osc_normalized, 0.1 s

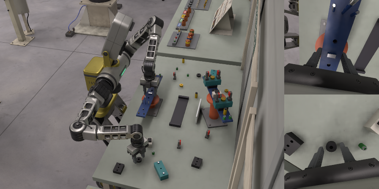R 344 -443 876, 0 0 -100, 50 87 0, 48. L 283 -5 964, 0 0 -100, 100 0 0, 56. Base. Camera 743 -1414 2206, -26 72 -64, 95 30 -5

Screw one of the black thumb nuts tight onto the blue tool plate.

[0.000, 0.002, -0.020, 0.000, 0.000, 0.000, 0.13, 0.001, -0.001, -0.014, 0.000, 0.000, 0.000, 0.17, 0.000, 0.000, 0.000]
